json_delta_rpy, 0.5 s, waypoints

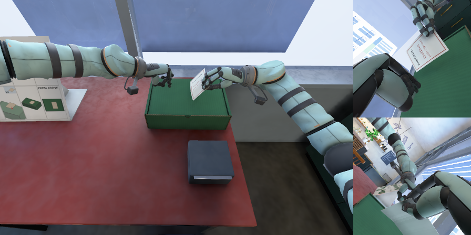R 583 -94 966, 6 77 -63, -5 63 77, 0, tips 13 33 103, 17 40 104, 4 42 104. L 624 27 938, 17 -33 -93, -45 81 -37, 0, tips 18 -37 68, 15 -40 105, 5 -37 62. Base. Head 0 39. Camera 184 -1 1296, 63 0 -77, 0 -100 0

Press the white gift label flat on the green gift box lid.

{"right": {"position": {"x": 2.4, "y": 39.1, "z": -3.2}, "rotation": {"roll": -8.4, "pitch": 0.3, "yaw": 0.1}, "thumb": {"thumb_x": 2.3, "thumb_y": 14.1, "thumb_z": -6.0}, "index": {"index_x": -0.1, "index_y": -10.5, "index_z": -5.1}, "middle": {"middle_x": 0.0, "middle_y": -3.5, "middle_z": -1.9}}, "left": {"position": {"x": 0.0, "y": 0.0, "z": 0.1}, "thumb": {"thumb_x": 0.7, "thumb_y": -0.6, "thumb_z": 0.3}, "index": {"index_x": 0.3, "index_y": -0.1, "index_z": -0.2}, "middle": {"middle_x": 0.0, "middle_y": 0.7, "middle_z": 0.5}}, "base": {"forward": 0.0, "left": 0.1, "turn_left": 0.0}, "head": {"pan": 0.0, "tilt": -0.1}}
